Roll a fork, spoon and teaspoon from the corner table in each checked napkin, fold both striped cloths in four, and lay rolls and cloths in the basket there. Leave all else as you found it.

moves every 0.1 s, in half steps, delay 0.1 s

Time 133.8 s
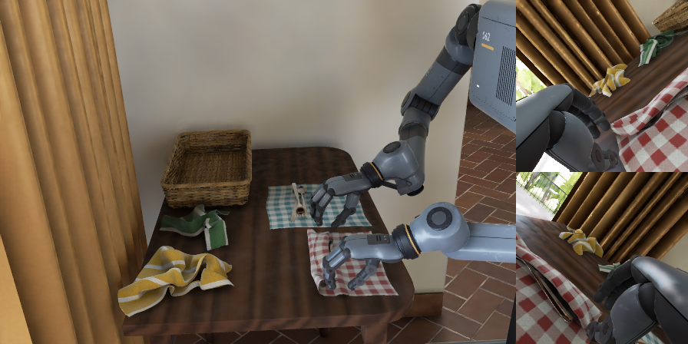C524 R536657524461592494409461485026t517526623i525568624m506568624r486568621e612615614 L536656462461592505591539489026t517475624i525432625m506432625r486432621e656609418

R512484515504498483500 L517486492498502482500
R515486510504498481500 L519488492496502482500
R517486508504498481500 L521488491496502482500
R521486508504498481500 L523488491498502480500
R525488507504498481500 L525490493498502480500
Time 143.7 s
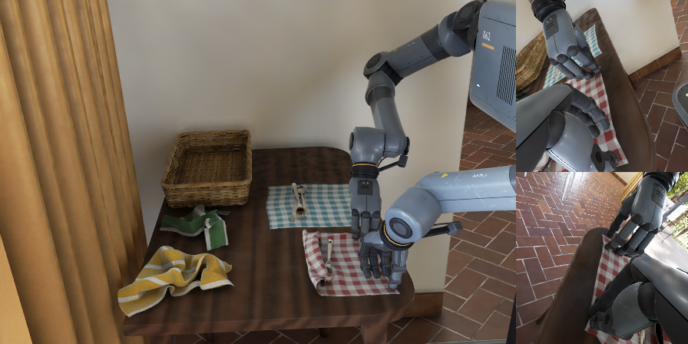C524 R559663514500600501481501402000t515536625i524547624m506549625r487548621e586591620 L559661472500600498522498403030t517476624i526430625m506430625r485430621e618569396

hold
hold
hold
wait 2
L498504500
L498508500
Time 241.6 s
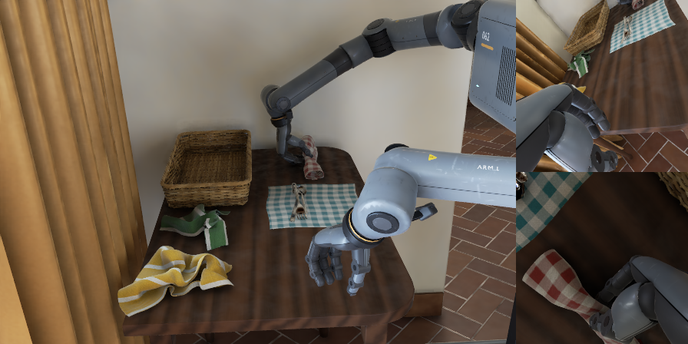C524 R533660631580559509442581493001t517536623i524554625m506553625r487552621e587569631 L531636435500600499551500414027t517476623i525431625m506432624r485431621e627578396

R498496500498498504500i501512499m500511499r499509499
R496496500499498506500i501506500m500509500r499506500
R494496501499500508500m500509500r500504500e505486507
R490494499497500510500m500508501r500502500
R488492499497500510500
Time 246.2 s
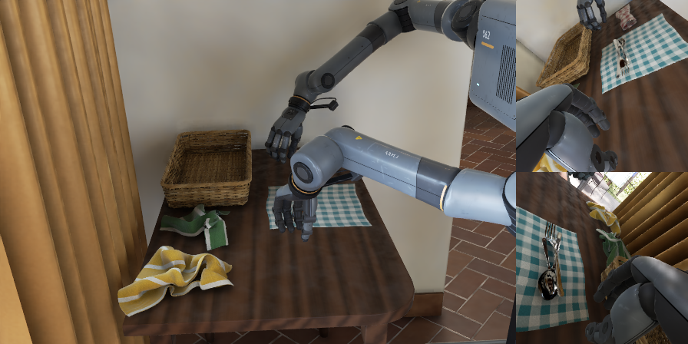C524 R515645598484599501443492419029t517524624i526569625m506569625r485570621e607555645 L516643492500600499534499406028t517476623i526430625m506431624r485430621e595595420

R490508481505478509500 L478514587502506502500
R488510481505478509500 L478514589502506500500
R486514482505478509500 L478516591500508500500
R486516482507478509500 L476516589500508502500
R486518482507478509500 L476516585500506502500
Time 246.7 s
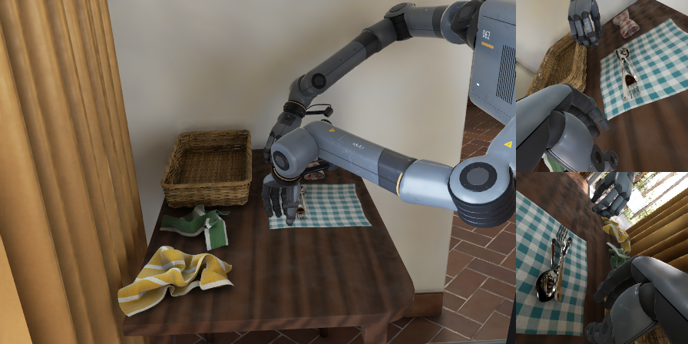C524 R511648593475597500462490408029t517524624i526569625m506569625r485570621e604561643 L510647516501600500527499404028t517476623i526430625m506431624r485430621e583598438

R488518483505478507500 L479518575500506502500
R486520485505480507500 L483520564500506502500
R486522487503484508500 L486522552500506502500
R487524489501488506500e482520488 L487524542
R485526492500492504500 L488526532502504502500
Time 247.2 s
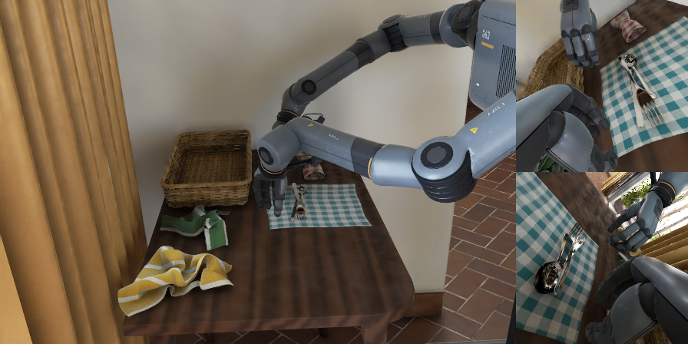C524 R507653588468595499481493402029t517524624i526569625m506569625r485570621e599569639 L505653536500600499521499402028t517476623i526430625m506431624r485430621e575596457

R485526494500494504500 L490526521
R491518495 L495518511
hold
hold
hold
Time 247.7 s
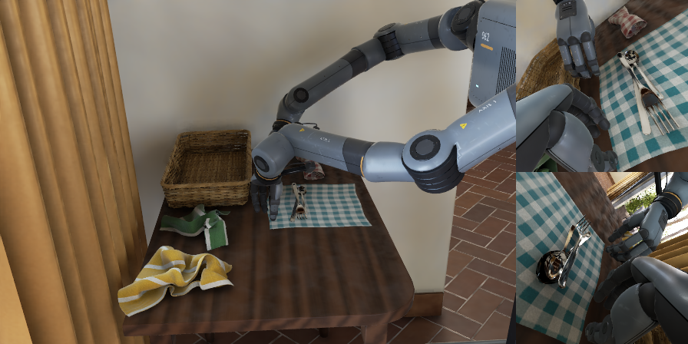C524 R504658587465594497486492401029t517524624i526569625m506569625r485570621e596573637 L503658542500600500519500402028t517476623i526430625m506431624r485430621e574596464

R500506502 L500506500
R498512502498502500500 L498512500
R498514502 L498514502
R498514502500502502500 L498512502
R500512500500504502500 L500512502
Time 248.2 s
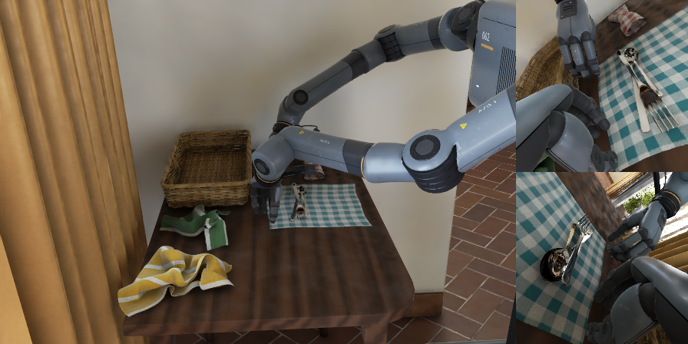C524 R504660587465594497485491401029t517524624i526569625m506569625r485570621e596575636 L502660542500600501519501402028t517476623i526430625m506431624r485430621e574596465

R500512500 L500512502
R498514502500502500500 L500514500
R498514502500502500500 L498512500
L500508500
Rt500499500
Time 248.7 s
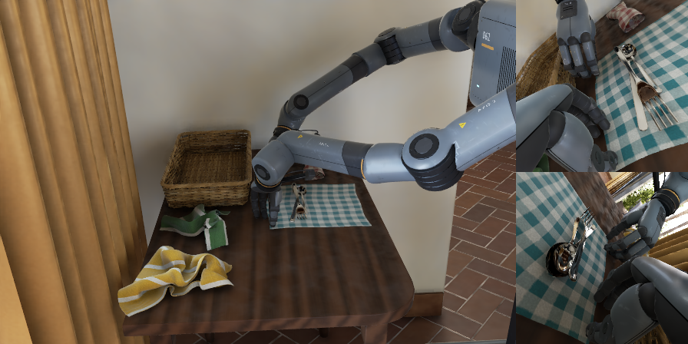C524 R504663588464593498483491402028t517525624i526569625m506569625r485570621e596577636 L502663542500600501519501402029t516476623i526431625m506431624r485430621e574596468

Lt501500501
R500510500500500500500t501498500
hold
Lt501501500
Rt501501500i500497500m500497500r500498500 Lt501497500i500502500m500502500r500503500
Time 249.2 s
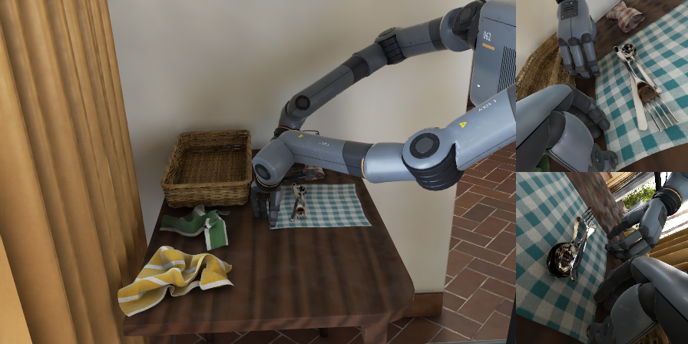C524 R504663587463593499483492402028t516524623i526569625m506569625r485570621e596576636 L502663542499600500519501402028t516476624i526431625m506431624r485430621e574596468

R500508498t501504500i499495500m500495500r500496500 L498508504t500495500i500505500m500505500r500505500
R501508494i499494500m500495500r500495500 L499508508r500505500
R501508492i499494500m500494500r500496500 L499508510t500494500i500505500m500505500r500505500
R501508494t501504501i499494500m500494500r500495500 L501508510t501494500i500505500m500505500r500505500
R501508494i499494500m500494500r500495500 L501508508t501494500i500505500m500505500r500505500
R504510496t500505500i499494500m500494500r500495500 L501508506t501493499i500505500m500505500r500505500
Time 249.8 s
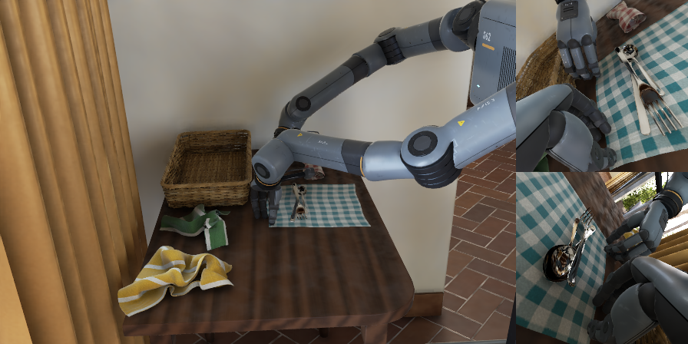C524 R504663586463593498483491402017t516528624i525562625m506561625r486564621e595577636 L502663544499600500519500402017t516471624i525437625m506438624r486438621e574596469

R504510496t501508499i499493499m500494499r500495500 L501508506t501493499i500505500m500505500r500506500
R504510496t501507499i499493499m500494499r500495500 Lt501494500i500505500m500505500r500506500
Rt500505500i499493500m500495500r500495500 L500508504t500495500i499505500m500505500r501506500
Rt500504500m500496500r500495500 Lt500495500i499506500m500505500r501506500
R502508502t500504500i499493498m500495500r500495500 L500506502t500494500i499506500m500505500r501506500
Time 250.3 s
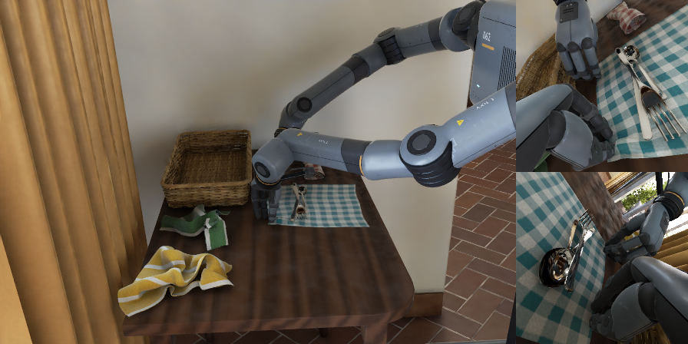C524 R504663584463593498483491402000t517536623i524554625m506552624r487556621e595577635 L502663545499600501519501402002t517464624i524445625m506446625r487446621e574596471

R502506502t500505500r500495500 L500504500t500494500i499506499m500505500
R502502504t500505500i500495499r500495500 L500502500t500494500m500504500
R500498504t500506500 L502500500t501493498i500504498m500501499
Rt500507499 L502498500t502486495i499508497m500504498
Rt501508498i500496499m500497499 Lt503479492i499512495m500507497
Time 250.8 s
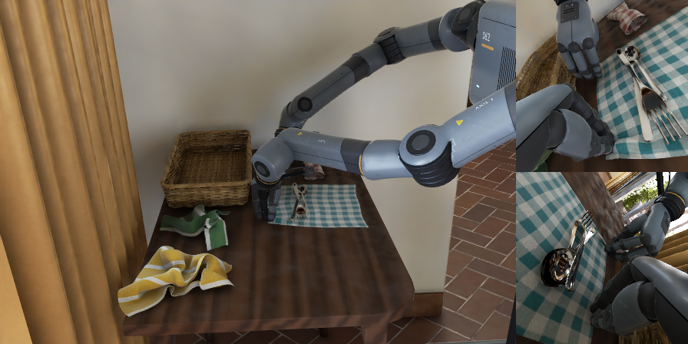C524 R504663585464593498483492402000t517539625i524551625m506549625r487548621e596576636 L502663546500600501519501402000t516460625i524450625m506450625r487452621e574596470

Rt501513495i499492497m500495498 Lt503477491i499514494m500508497
Rt502516494i499489496m500494497 Lm500507496
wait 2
Rt501501500i500501500m500503500r500504500
Rt500500499
Ri500501500
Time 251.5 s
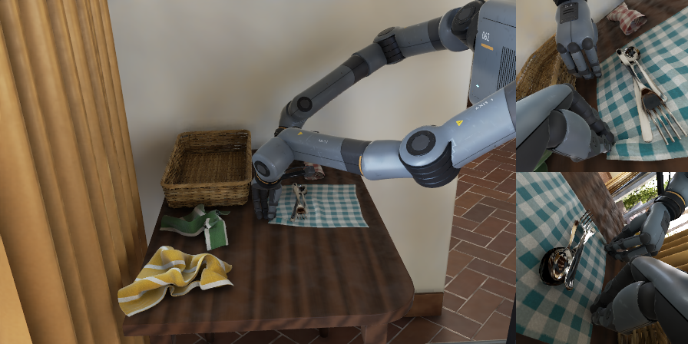C524 R504663585464593498483492402000t516541624i524551625m506549625r487548621e596576636 L502663546500600501519501402000t515457624i524451625m506451625r487452621e574596470

Ri500502500
Ri500502500m500500499
Rt501504499
Rt501505499i500501500
hold
Rm500499500
Rt501504499
Ri500502500
Rt501503499
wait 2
R502496500i500502500 L500496500e495494495
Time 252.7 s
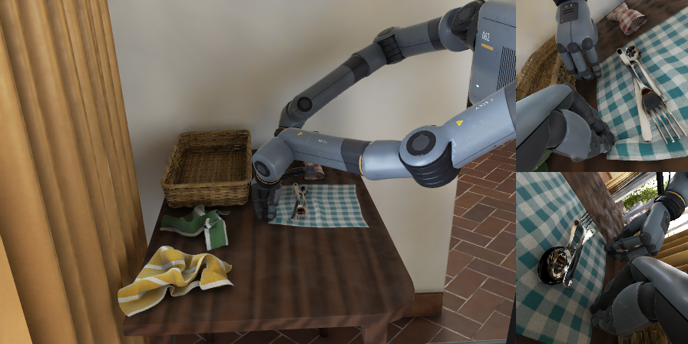C524 R504663585464593498483492402000t516539624i524550625m506551625r487552621e595576636 L502663546500600501519501402000t515457624i524451625m506451625r487452621e574596470

R504492500i500502500 L502492500
R504488500i500502500 L504488500
R506488497i500502500 L506488499
R506488499i500502500 L506488499
R508488501i500502500 L508488497
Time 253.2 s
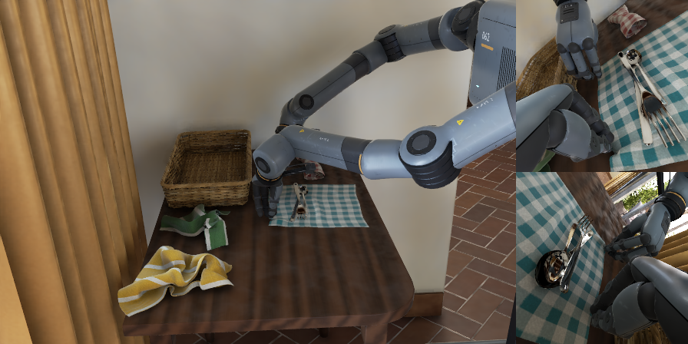C524 R505661584464593498483492402000t516539624i524550625m506551625r487552621e596574637 L503661546500600501519501402000t515457624i524451625m506451625r487452621e574595468

R510486501i500502500 L512484499t502500500i500500499m500498500r500496500
R514484502i500502500 L514482498i500498500
R517482504e509476511 L516480496t501500499
R517484504 L516482496
R508490503 L510492497t501498499m500501499
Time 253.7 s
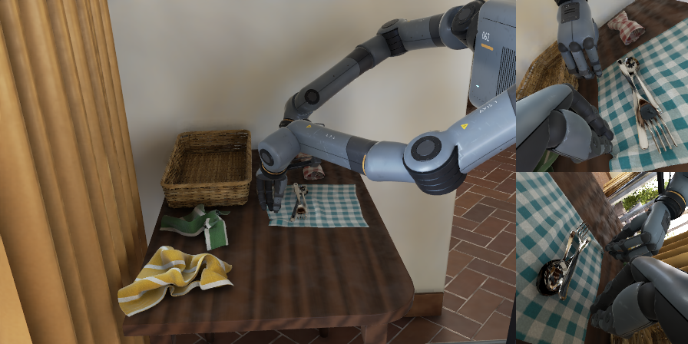C524 R508657585464593499483492402000t516539624i524550625m506551625r487552621e599570639 L506656545499600500519501402000t516459624i524448625m506448625r487449621e574596463

Lt501496499i500502499
L500500502t501495499i500503499m500501499
Rt500503499
hold
Lt501497499
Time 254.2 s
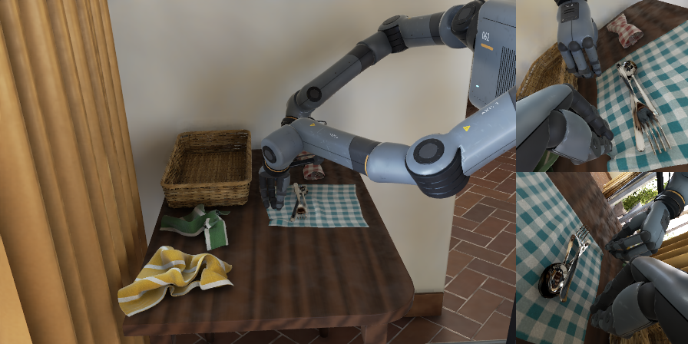C524 R509656586464593498483492402000t515539624i524550625m506551625r487552621e600569640 L507655545500600500519500402000t516458624i524448625m506449624r487449621e575597461

Rt501504499 Li500502500
Ri500502500
Li500502499
Lt501497499m500501500
hold
hold
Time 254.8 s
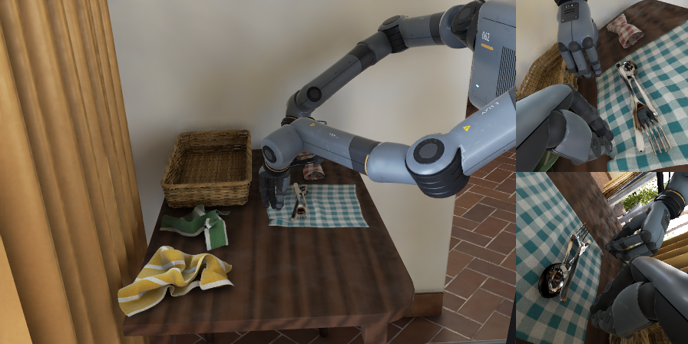C524 R509656586464593498483492402000t515539624i524550625m506551625r487552621e599569640 L507655545500600500519500402000t516458624i524448625m506449625r487449621e575597461

hold
hold
hold
hold
hold
Ri500503500
Ri500503500
hold
Ri500502500
Ri500502500
hold
hold
hold
hold
Rt501503499
hold
hold
hold
Ri500502500
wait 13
Ri500503500
Ri500503500
Ri500503500
Ri500503500
Ri500502500
hold
hold
Ri500503500 Li500501499
Ri500503500
Ri500503500
Ri500503500 Lt500497498
Ri500503500
Rt500504499i500502500 Li500502500
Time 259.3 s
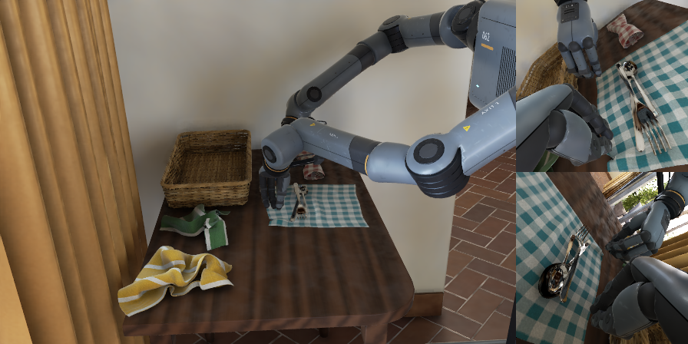C524 R509656586464593498483492402000t515539624i524550625m506551625r487552621e599569640 L507655545500600500519500402000t516458623i524447624m506449625r487449621e575597461

hold
Ri500503500
Rt501503499i500503500 Li500502499
Ri500503500 Li500502499
Ri500503500 Lt501496499m500501499
Rt501504499i500502500
Ri500502500
Ri500502500
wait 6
Ri500503500
Ri500503500
Ri500503500
Ri500502500
Rt500502499i500504501m500501500r500501500 Lt501498500i500501500r500499500
R496502500500500496500t500495500i501511502m500508501r499508501 L496502500t500505501i501494501m500494501r499493500
R494504501t500485500i502519501m500513501r498517501 L492506501500502500500t500514501i501487502m500486502r499484501
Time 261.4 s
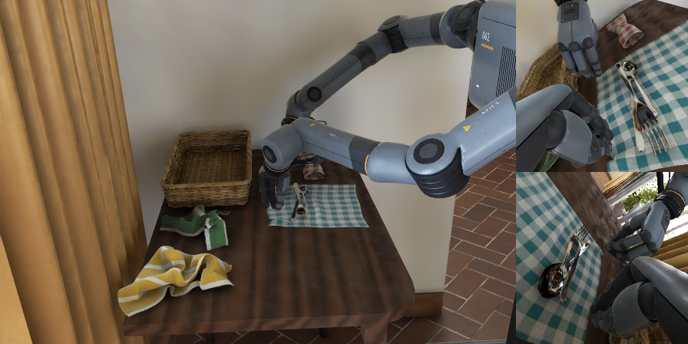C524 R509656586464593498483492402000t515539624i524550625m506551625r487552621e599569640 L507655545500600500519500402000t516459623i524447625m506449624r487448621e575597461

R494504501499498494500t501481500i502522500m500515500r498519500 L490506501t500518500i501488499m500484500r499488500
R492504503501498494500m500511499r499512499 L492506501500502500500i501488499r499492499
R492502501502498496500m500509500 L492506503m500494499r499494499
R494504503500498496500t500498500m500506500r500502500 L492506503t500502500m500497500
R494504503499498494500m500503500r500501500 L492506501500502500500t501500500i500499500
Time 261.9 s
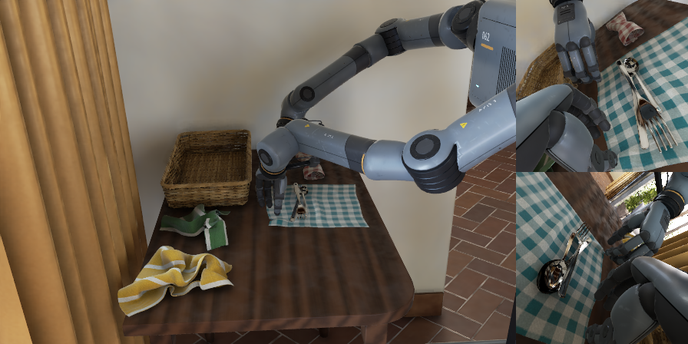C524 R508657586468595498484493402034t516521623i526573625m506569625r485572621e597571638 L505657545500600500518501402028t516476623i525431625m506432624r486433621e574596464

R494504501501498494500i500499500 L492506501
R492504501502500496500 L492506503
R494506501499500494500t501501500i500499499 L492506501500502500500
R494504503499498494500 L492506501
R496502502 L494504503
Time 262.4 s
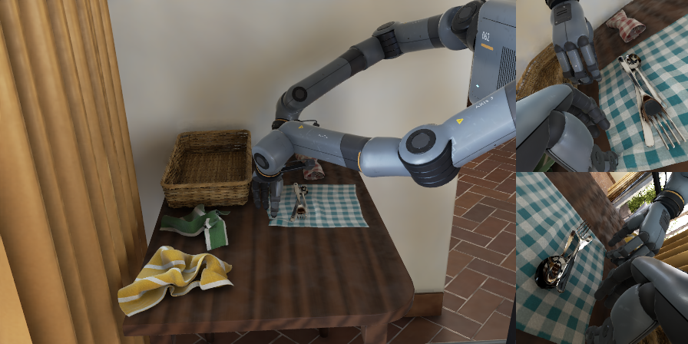C524 R506658586474596498484493401035t516520624i526572625m506572625r485572621e594573636 L503659546500600501516501401029t517476623i526430625m506431625r485430621e573594468

R498500500500500498500
hold
L500500498
hold
hold
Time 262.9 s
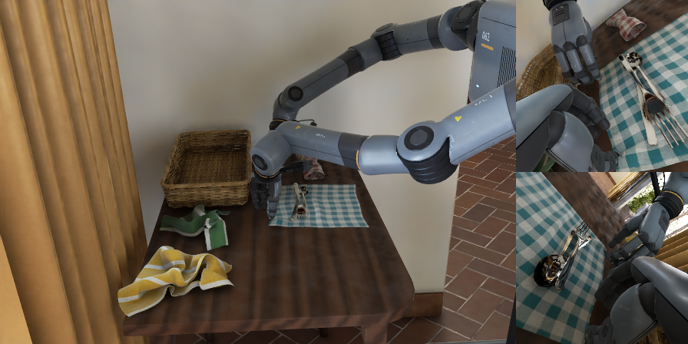C524 R505659587476597497485494401035t517521624i526572624m506572625r485572621e593573635 L502659546500600501516501401029t517476623i526430625m506431625r485430621e573594470

R500508500 L500506500
R500514500502500498500 L500514500
R500516500502500496500 L500516500
R498516500 L500516500
R500518500500500496500 L500516500
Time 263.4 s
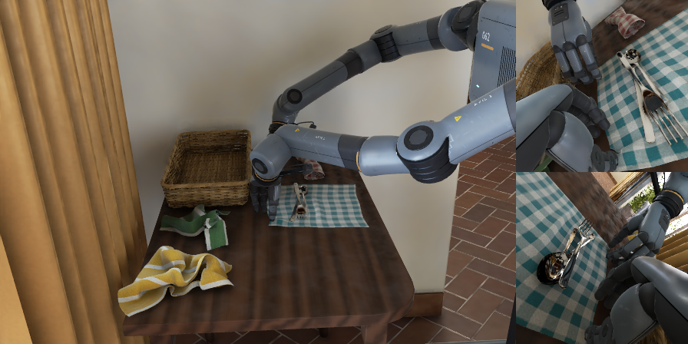C524 R505661587477597498485494401035t517521624i526572624m506572625r485572621e592575634 L502662546500600501516501401029t517476623i526430625m506431625r485430621e573594471

R500514500 L502516500
R500508500 L502510498
hold
hold
R502506500499500494500
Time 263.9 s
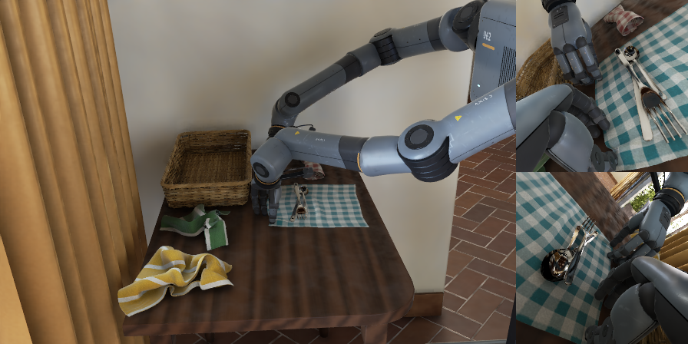C524 R505663587478598498485495401035t516521623i526572624m506572625r485572621e591576633 L502663546499600501516501401029t516476623i526430625m506431625r485430621e573594472

R504506500501500488500 L500510498t501499501
R506506499500500484500
R508506499500500484500
R508508499500500486500t502500501
R506508501500500486500
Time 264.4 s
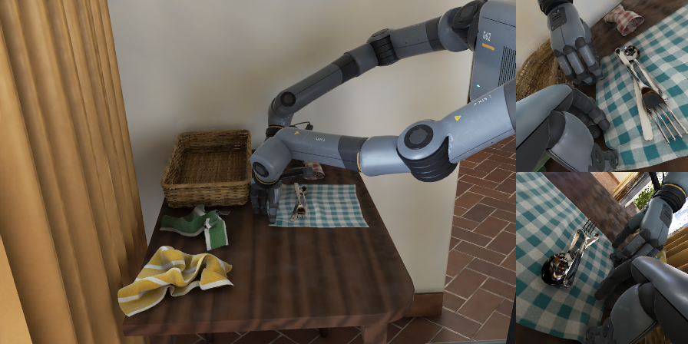C524 R507664587488599499484497401034t515521623i526572624m506572625r485572621e589576631 L502663546500600500516500401029t517476624i526430625m506431625r485430621e573594472

R508508501500500484500t503500501
R508508501498500484500t503500500
R506508501499500490500
Rt503499500
R502508500
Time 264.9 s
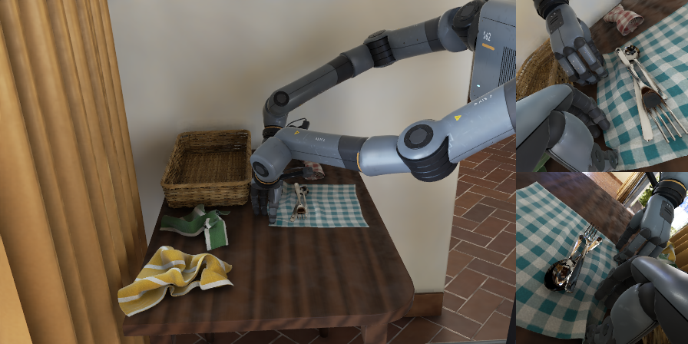C524 R509664587499600499484499401033t516522624i526572624m506572625r485572621e586577629 L502663546500600500516500401029t517476624i526430625m506431625r485430621e573594472

hold
Rt501502500i500498500m500497500r500497500 Lt500496500i500503500m500503500r500503500
R502508498t500505500i500496500m500495500r500495500 L500510500t500494500i500505500m500505500r500505500
R501508492m500495500 L500510504m500505500
R499508490t500505500i500496500m500495500r500495500 L499512506t500493499i500505500m500505500r500505500
R499508490t500505500i500496501m500495500r500495500 L498512504t501493499i500505500m500505500r500505500
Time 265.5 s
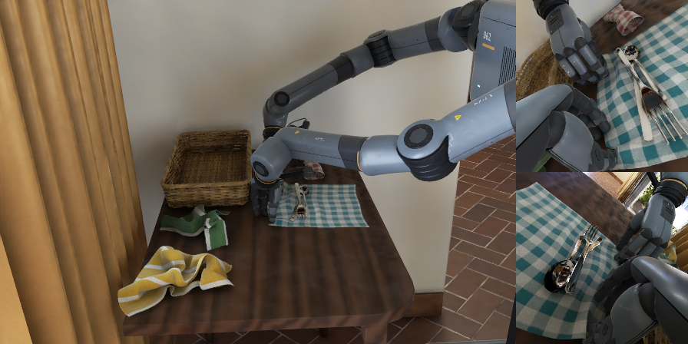C524 R509664586499600500484500401028t517524624i526569624m506568625r486568621e586577628 L502663547500600500516500401022t516473624i525434625m506435625r486434621e573594473

R499508492t500505500m500495500r500495500 L500512504i500505500m500505500r500505500
R499508492t500506500i500495500m500495500r500495500 L500510504t501495500i500505500m500505500r500505500
R499508492t500507500i499493500m500495500r500495500e496498496 L500510502t500496500i500505500m500505500r500505500
R499508492t501507500i499494500m500495500r500495500 L500510502t500496500i500505500m500505500r500505500
R499508494t501508500i499494500m500494500r500495500 L500510502t500495500i499506500m500505500r500505500
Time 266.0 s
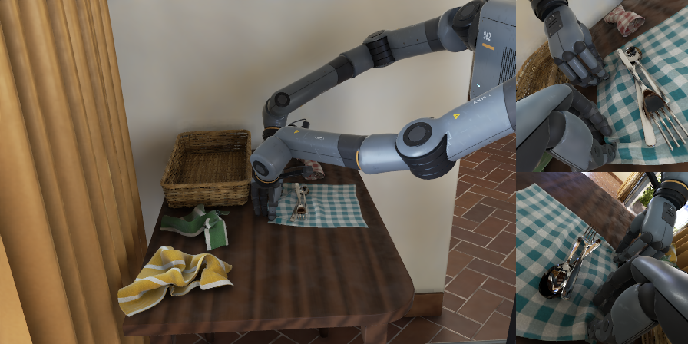C524 R509664584500600500484500401017t516528624i525562625m506560625r486561621e585576628 L502663548500600501516501401009t516467624i525442625m506443625r486442621e573593474

R500510496t501508499i499493499m500494499r500495500 L498510502t501495500i499506500m500505500r500505500
R500510496t501509499i499493500m500494500r500495500 L498510500500500500500t501494500i499506500m500506500r500505500
Rt501509499i499494500m500495500r500495500 Lt501494500i499506499m500506500r500505500
Rt501508499i499494499m500495500r500495500 Lt500493500r500505500
R500508498t500507499r500495500 Lt501490497i499507497m500503498
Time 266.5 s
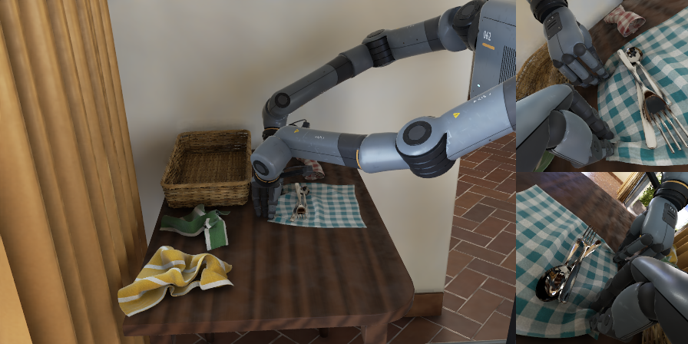C524 R508664583499600500484500401000t516536624i524553626m506551625r487553621e585576628 L502663549499600501516501401000t516463624i524448625m506451625r487449621e573593475

R500506500t501504499i500497499m500499499 L498510498t502482493i499513495m500505497
Rt502512496i499493497m500497498 L498508498t503476490i499517493m500507496
R498504500t503520493i499489496m500494497 Lm500506497
R500502500t503524491i499487495m500493497 L500504498
R500500500 L500502498
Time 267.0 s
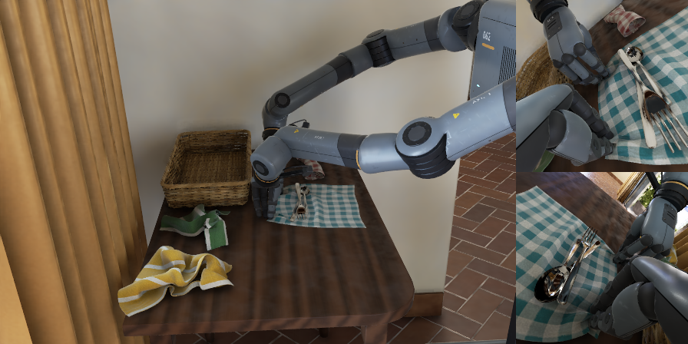C524 R508664583500600499484499401000t516537624i524549624m506550625r487548621e585576628 L502663548500600501516501401000t516460624i524448625m506453624r487453621e573594474

R500498500 L500500498
hold
Rt504524491 L500500500
hold
hold
Rm500493496
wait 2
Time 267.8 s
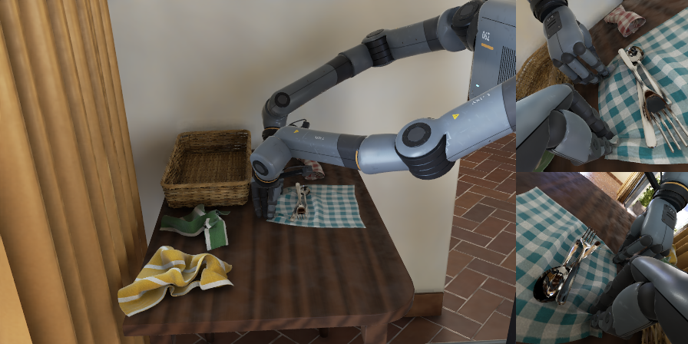C524 R509663583500600499484499401000t516538624i524549624m506550625r487548621e585576628 L502663548500600501516501401000t515460624i524448625m506453624r487453621e573594474

R500496500 L500496500
R500492500 L502492500
R500490500 L502490500
R502490500 L504490500
R504488500 L506486499
R504484500 L508486499
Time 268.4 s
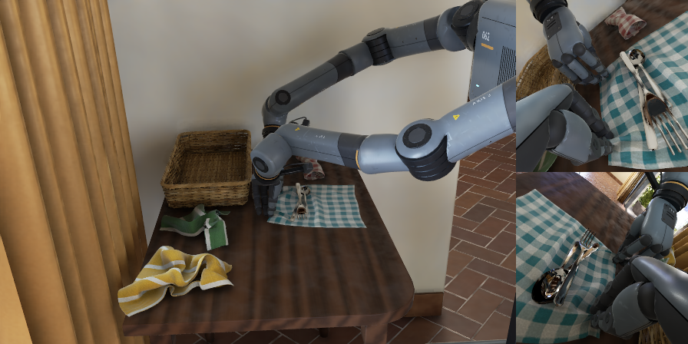C524 R509661583500600499484499401000t516538624i524549624m506550625r487548621e586575629 L503661549500600501516501401000t515460624i524448625m506453624r487453621e573594472

R506482501 L512484499
R506482503 L514484498
R504488502 L510488497
R502496502 L504496500
hold
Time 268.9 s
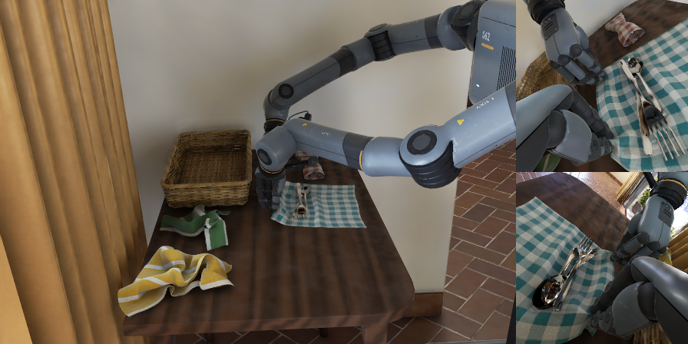C524 R510657583500600499484499401000t516538624i524549624m506550625r487548621e587573631 L505657548499600501516501401000t515460624i524448625m506453624r487453621e574595467

hold
hold
R506492501 L510492497
R511482505 L520484496
R513480505502500500500 L522482495
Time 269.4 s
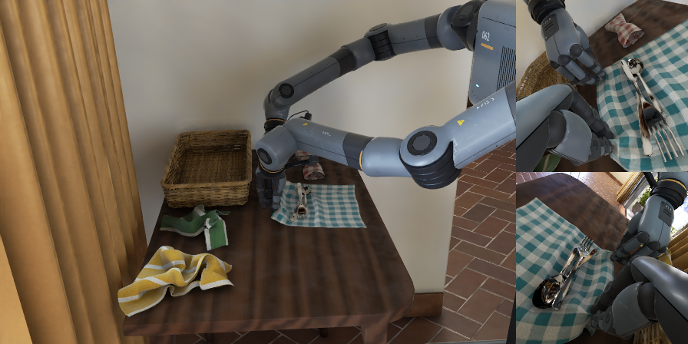C524 R510657583500600499484499401000t516538624i524549624m506550625r487548621e588572632 L506656548500600501516501401000t515460624i524448625m506453624r487453621e574595466

R515482504 L520482498498500498500
R512486503 L520486498
R510488503 L518488498
R512488503 L516488496
R512490503 L514488496
